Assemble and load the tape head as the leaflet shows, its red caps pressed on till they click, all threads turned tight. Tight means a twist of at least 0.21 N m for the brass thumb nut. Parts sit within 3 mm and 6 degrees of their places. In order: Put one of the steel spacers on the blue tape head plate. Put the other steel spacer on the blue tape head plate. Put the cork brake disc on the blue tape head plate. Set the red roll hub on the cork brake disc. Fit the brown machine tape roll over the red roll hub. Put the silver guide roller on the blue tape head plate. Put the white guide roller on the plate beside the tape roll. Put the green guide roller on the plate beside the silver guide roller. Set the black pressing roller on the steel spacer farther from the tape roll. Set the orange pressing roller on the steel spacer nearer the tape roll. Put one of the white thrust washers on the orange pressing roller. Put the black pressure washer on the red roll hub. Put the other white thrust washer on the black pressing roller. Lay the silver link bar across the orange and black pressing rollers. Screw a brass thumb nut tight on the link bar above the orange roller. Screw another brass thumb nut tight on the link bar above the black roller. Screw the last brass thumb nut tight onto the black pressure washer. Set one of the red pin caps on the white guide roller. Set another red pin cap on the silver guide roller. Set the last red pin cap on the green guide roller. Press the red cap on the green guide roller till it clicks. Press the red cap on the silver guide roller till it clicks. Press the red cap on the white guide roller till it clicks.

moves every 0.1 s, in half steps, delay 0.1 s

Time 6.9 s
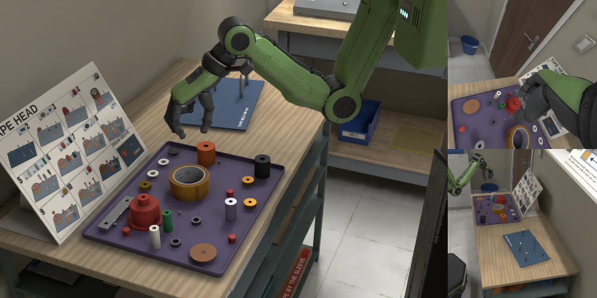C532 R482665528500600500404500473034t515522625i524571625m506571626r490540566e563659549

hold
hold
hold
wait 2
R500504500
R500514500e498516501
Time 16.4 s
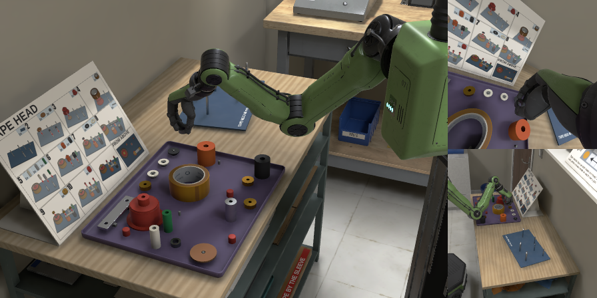C532 R471698591500600499431500572016t515531624i524563625m506562625r490543556e545691595

R489498580500538500500
R488498582500536500500
R487500587502536499500
R485500592502536499500
R483500599503534501500
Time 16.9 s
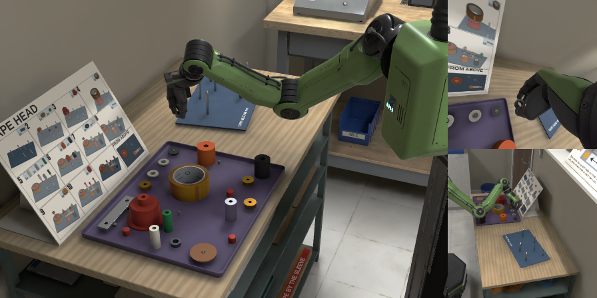C532 R467698613501600499460501592016t515531624i524563625m506562625r490543556e542683603

R484500605503532501500
R483500608501526502500
R482500606500518500500
R483500604502510499500
R486500600
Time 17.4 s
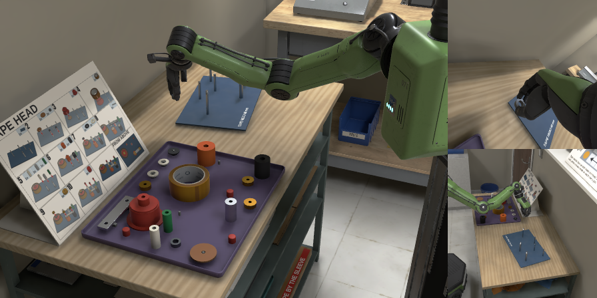C532 R462698644501600499483501599016t515531624i524563625m506562625r490543556e537671609

R486502589503498501500
R488502572501494502500
R489502554501492502500
R492502535503492501500
R496502523503494501500
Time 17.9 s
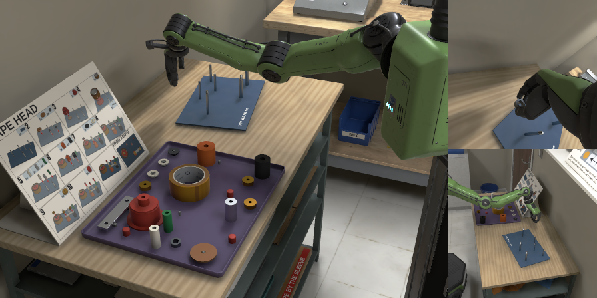C532 R460699662500600499480501598016t515531624i524563625m506562625r490543556e533662611

R497502514
hold
hold
hold
hold
B500500494
